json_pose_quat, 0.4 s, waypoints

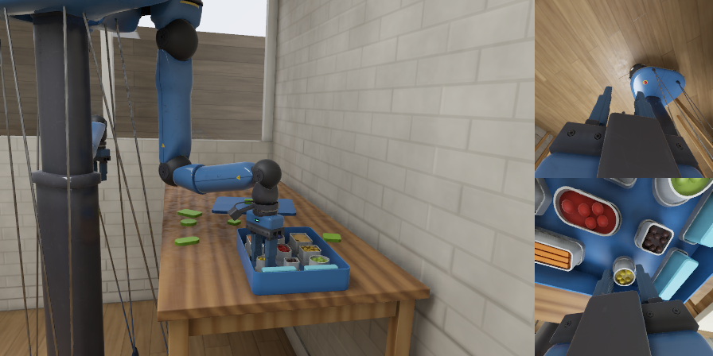R 40 -525 42, 0 0 -100, -38 -93 0, 42. L 329 399 108, 0 0 -100, 0 -100 0, 42. Base. Camera -833 -949 434, 89 43 -18, 44 -90 4
{"right": {"position": [0.040, -0.525, 0.042], "rotation": [0.001, 0.981, -0.192, 0.001], "gripper": 0.042}, "left": {"position": [0.329, 0.399, 0.108], "rotation": [0.000, 1.000, -0.001, -0.002], "gripper": 0.042}, "base": [0.000, 0.000, 0.000]}

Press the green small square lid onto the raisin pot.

{"right": {"position": [0.096, -0.520, 0.081], "rotation": [0.000, 0.984, -0.176, 0.000], "gripper": 0.056}}
